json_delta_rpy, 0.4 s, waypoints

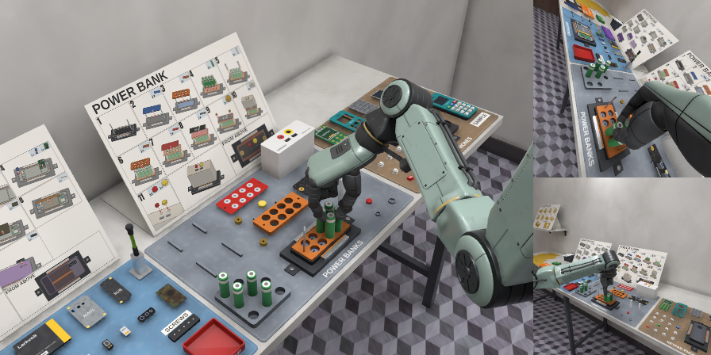R 519 -81 909, 0 0 -100, 58 81 0, 4, tips 20 40 148, 22 72 150, 8 54 76, -13 51 67. Base. Camera -53 497 1665, 62 -46 -64, -62 -79 -3

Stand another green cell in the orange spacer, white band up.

{"arm": {"position": {"x": 0.0, "y": 0.0, "z": 0.2}, "grip": 0.05, "thumb": {"thumb_x": -0.1, "thumb_y": -2.0, "thumb_z": 0.4}, "index": {"index_x": 0.0, "index_y": 1.0, "index_z": 0.0}, "middle": {"middle_x": 0.0, "middle_y": -0.8, "middle_z": 0.6}, "ring": {"ring_x": 0.0, "ring_y": -0.4, "ring_z": 0.2}}}
